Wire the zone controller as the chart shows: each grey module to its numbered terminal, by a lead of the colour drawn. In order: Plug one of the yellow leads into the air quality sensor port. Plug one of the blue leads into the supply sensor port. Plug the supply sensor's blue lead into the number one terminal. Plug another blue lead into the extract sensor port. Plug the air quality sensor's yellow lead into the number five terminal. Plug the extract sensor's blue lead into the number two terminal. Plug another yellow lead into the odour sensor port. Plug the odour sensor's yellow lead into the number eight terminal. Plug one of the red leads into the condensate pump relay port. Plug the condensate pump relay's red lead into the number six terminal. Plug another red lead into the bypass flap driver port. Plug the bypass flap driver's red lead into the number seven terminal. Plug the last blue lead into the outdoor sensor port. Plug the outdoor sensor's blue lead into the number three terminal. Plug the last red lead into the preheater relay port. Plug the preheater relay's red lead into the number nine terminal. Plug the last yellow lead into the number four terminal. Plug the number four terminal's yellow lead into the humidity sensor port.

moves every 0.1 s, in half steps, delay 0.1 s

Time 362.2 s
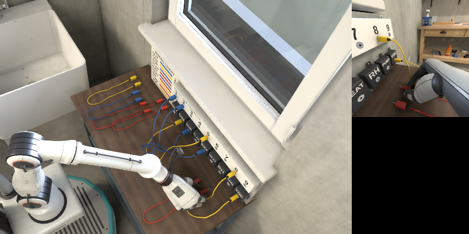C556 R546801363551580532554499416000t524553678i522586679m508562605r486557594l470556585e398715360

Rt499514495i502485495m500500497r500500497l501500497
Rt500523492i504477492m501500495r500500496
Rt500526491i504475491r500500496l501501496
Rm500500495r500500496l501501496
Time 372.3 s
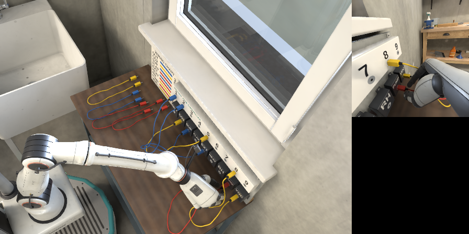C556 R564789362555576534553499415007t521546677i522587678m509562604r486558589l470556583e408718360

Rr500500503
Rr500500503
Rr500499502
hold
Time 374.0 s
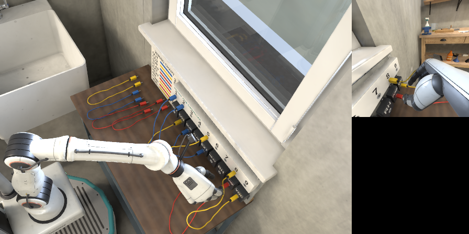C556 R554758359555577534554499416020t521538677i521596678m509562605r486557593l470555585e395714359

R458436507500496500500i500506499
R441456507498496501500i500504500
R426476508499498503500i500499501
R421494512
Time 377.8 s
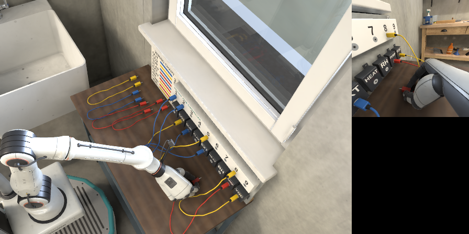C556 R540802374552578535555500417001t525548675i523579676m509561598r486557588l470557579e392714360

Rt499516495m500500496r499501496l500501497
Rt499517495i503486495m500500496r500501496l500501497
Ri503485495m500500496r500501496l500501497
Rm500501496r500501496l500501497
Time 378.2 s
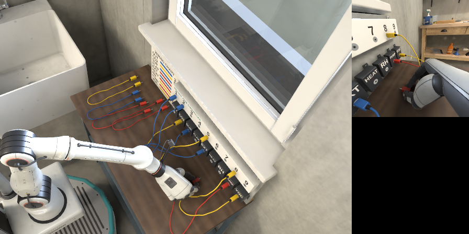C556 R540802374552578534555500417000t525549675i524579676m510561593r486558583l470558575e392714360

hold
Rt499518495i502484494m500502498r499502498l500501498
hold
R499500498
R497470499t499519494i502483494r500502499
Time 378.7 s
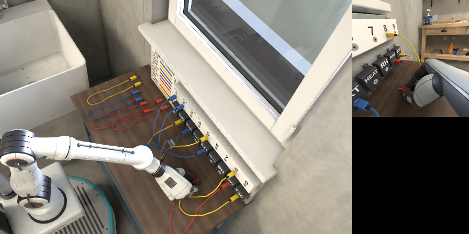C556 R540802374552578534555500417001t525549675i524579676m510564590r486560580l469560572e392714360

R496434500
R498410507
R502410516500502500500
R505412524501504502500
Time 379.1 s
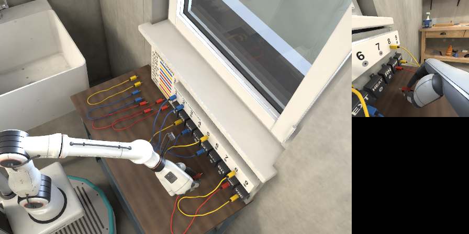C556 R540786375553578534554499416001t523550675i523580677m510564589r486561579l469560572e387713360

R508410527
R508412527500502500500
R507414525500502500500
R511426524500502500500
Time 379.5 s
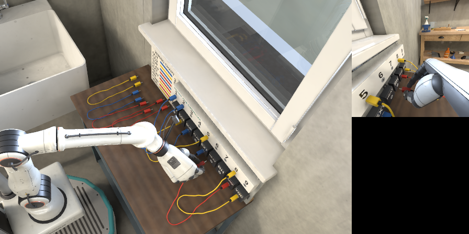C556 R541767381553578532552500415001t523550675i523580677m510564589r486561579l469560572e387713360

R515442524500502500500
R521466522
R525486521
R518496513
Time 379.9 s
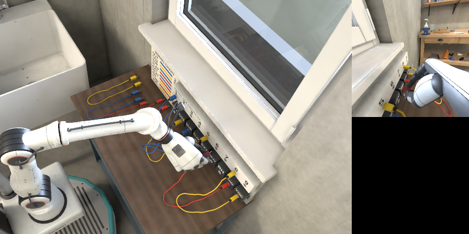C556 R546758385553579531551500414001t523550675i523580677m510564589r486561579l469560572e393714362

R506498504
Rt500516495i503484494m499500499
Rt499509498i501490497
Rt499506499i501494498
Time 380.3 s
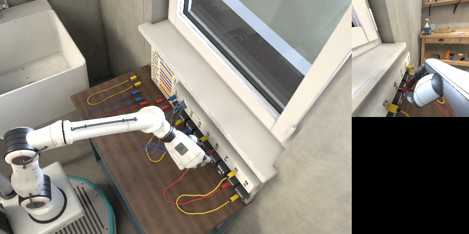C556 R547758386553578532551500414001t523549676i523580677m509564589r486561579l469560572e393714363

hold
Rt500507498
Rt500509498i501492498
hold
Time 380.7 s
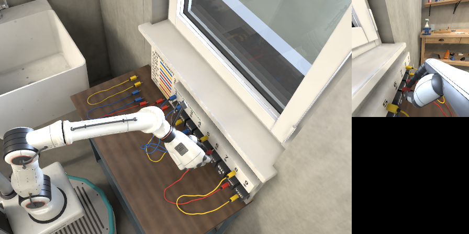C556 R547758386553578532551500414002t522549676i523581677m509564589r486561579l469560572e393714362

hold
R501496502500502500500
R503496503500504500500
R504496505500504500500
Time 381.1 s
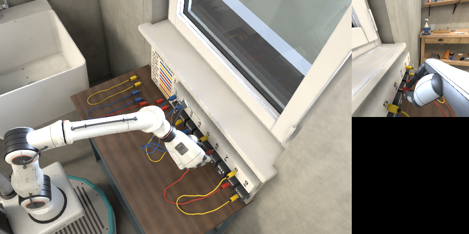C556 R547758386554578531550500413002t522549676i523581678m509564588r486561579l469560572e394714363

R504496505500506500500
hold
R501498502
hold
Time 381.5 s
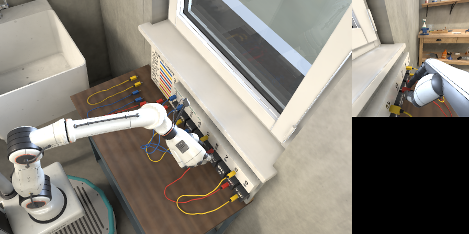C556 R548758387554579529548500412002t522549676i523581678m509564588r486561579l469560572e396715364

hold
hold
Rt501508497
hold
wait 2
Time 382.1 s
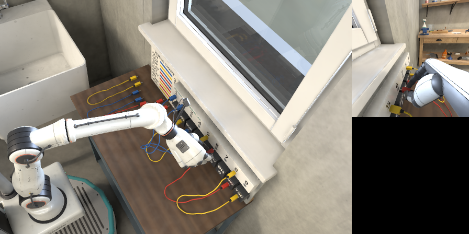C556 R548758387554579530548500412002t522549676i523581678m509564588r486561579l469560572e396715364

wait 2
R500498500
R505498502
R505498502
R503500503
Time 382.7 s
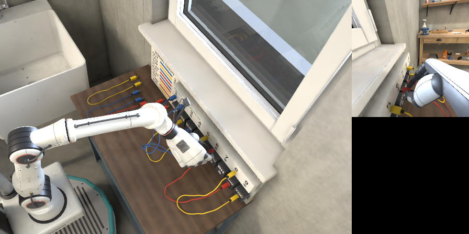C556 R549758388554579530548500412002t522549676i523581678m509564588r486561579l469560572e397715364

R501498502
R503498501
R503498503
R504500505t502509498i502490497
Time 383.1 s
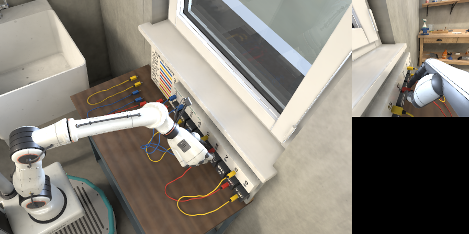C556 R549758388554579529548500412002t522549676i523581678m509564588r486561579l469560572e398715364

R504500505t503511497i502488496
R506500504t503513496i502486495
Rt503515495i503484494
Rt503518494i503482493
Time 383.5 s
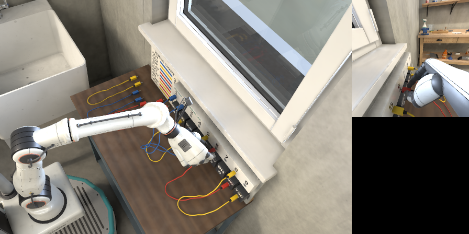C556 R550758388554579529548500412001t523550676i523581678m509564588r486561579l469560572e398715365

Rt503520494i503480493
hold
hold
R501500502i504480492
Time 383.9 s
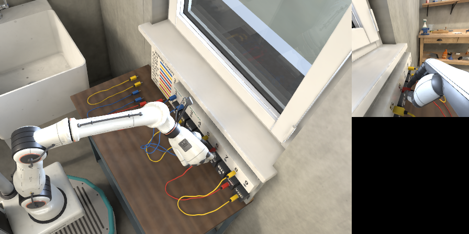C556 R550758389554579530548500412000t522550676i523581678m509564588r486561579l469560572e398715365

hold
hold
R500500500t503516495i502483494
R497500499t502511497i501488496
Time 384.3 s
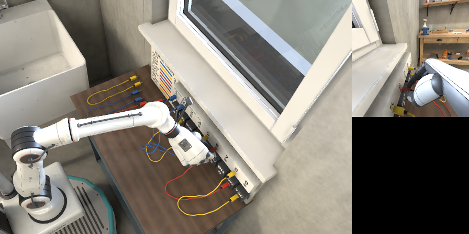C556 R550758389554579529548500412000t523550676i524581678m509564588r486561579l469560572e398715365

Rt501504499i501496499
Rt499500500i501500500
Rt499499500i500501500
Rt500499500i500501500
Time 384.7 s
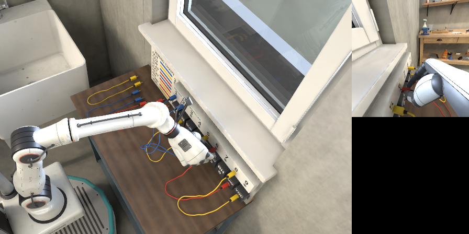C556 R550758388554579530548500412003t523549676i524582678m509564589r486561579l469560572e398715364

Rt500498500i500502500
Rt500497499i500503499
hold
Rt500499500i499504500m500499506r500498505l501498505
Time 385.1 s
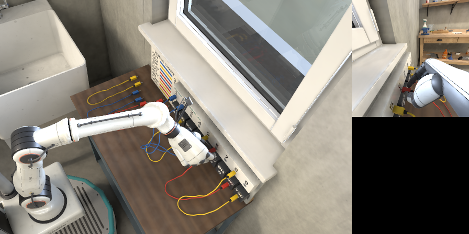C556 R550758389554579530548500412007t522546676i524585678m509564589r486561579l469560572e398715364

Rt499499501i498503501l500498504
Rm500499511r500497509l501497508
R492502495501496497500r500499506l500499505
R481506490502492495500m500501506r500500505l500500504
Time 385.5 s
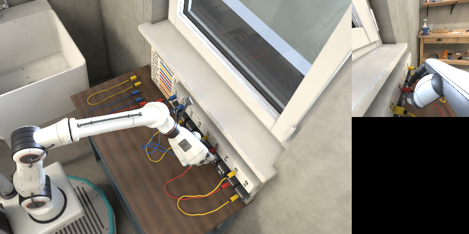C556 R550758389554578530548500412009t522545676i522589678m509562598r486558587l469556579e397715364

R475506486502492495500m500500503r500500503l500500502
R478506487503494497500m500500503r500500503l501500502
R486504492502496499500m500500503l501500502
Rm500500503r500499502l501500502
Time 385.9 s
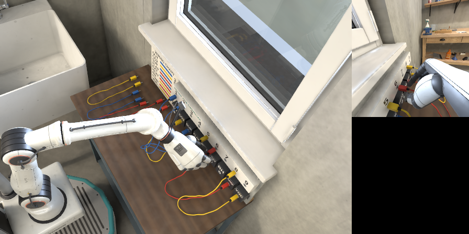C556 R546760386555576534553500415009t521545677i522588678m509562603r486558592l469556582e390713362

Rl500499501
Rt500502500i500496500r500499501l500499501
Rt500505500i501494500
Ri501494500
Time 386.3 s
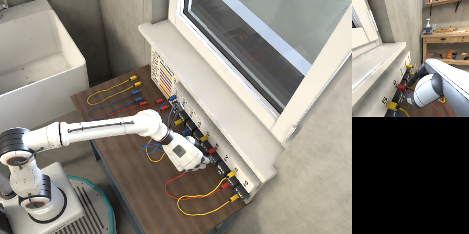C556 R546760386555576534553500415005t522547677i522585679m509562606r486557594l469555584e391714362

Rt500504500i501494500
Rt500504500i500494500l501500500
Rt500504500i501494500
Rt499504500i500495500
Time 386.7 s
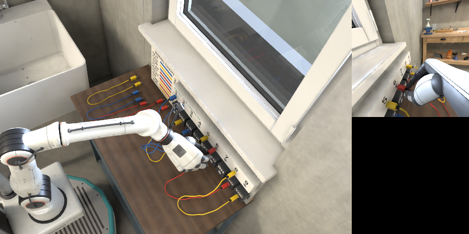C556 R546760386555576534553500415000t522552677i523578679m509562606r486557594l470555584e391714362

Rt500504500i500499499
Rt500502499i501494498
R500500500t501508498i502488497m500500498r500500498l500500498
Rt501513496i502486495m500499495r500500496l501500496
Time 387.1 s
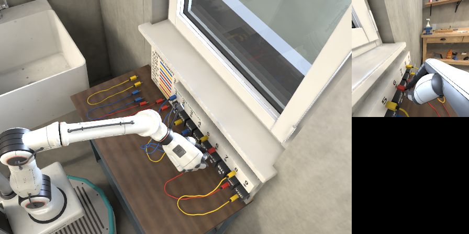C556 R546760386555576534553500415000t521552677i524574679m509562605r486557593l470555584e391714362

Rt501515496i502486495r500500496
Rm500500495r500500496l501501496
R505496507m500500495r500500496l501501496
R511494513m500500496r500501496
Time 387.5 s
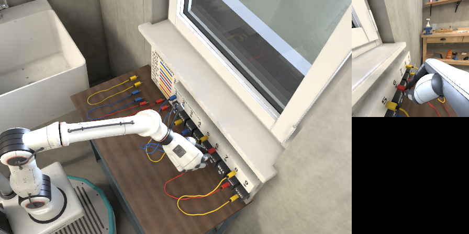C556 R546760386555576534553500415000t520554677i523576679m509561598r486557587l470556578e391714362

R512496515m500500496r500501496l500501497
R513498518m500500496r499501496l500501497
Rm500500496r499501496l500501497
R510498515m500501496l500501497
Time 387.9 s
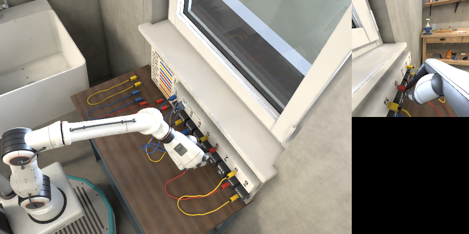C556 R547759387555577533552500415000t519554677i523576679m509561593r486558582l470558574e393714362

R505498507r500502498l500501498
R499500496
R498498494m500502498r500502499l500501499
R499498498
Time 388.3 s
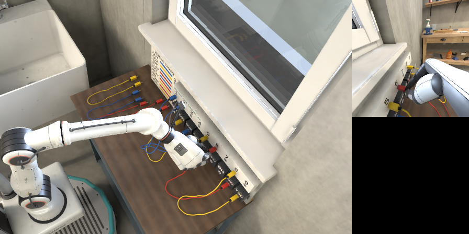C556 R547759387555576534553500415000t520554677i523576679m509563590r486560580l469559572e392714362

Rm500501499r499502499
hold
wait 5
Rt502507498i501491497m500498504r500499502l501498503
Rt502498499i499507500m500499505r500498506l501498504
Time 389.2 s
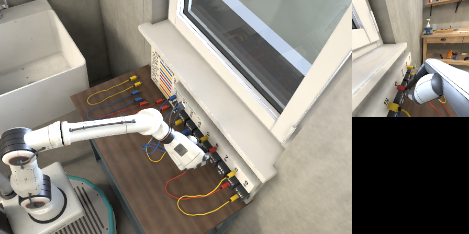C556 R547759387555576534553500415000t520554677i523576679m509564589r485561580l469560572e392714362

Rt501493500i499509499m500499509r500498508l501497510
Rt501492500i499511499l500498506
Ri499507499
Rt500498500i499503500m500500503r500500503l501500503
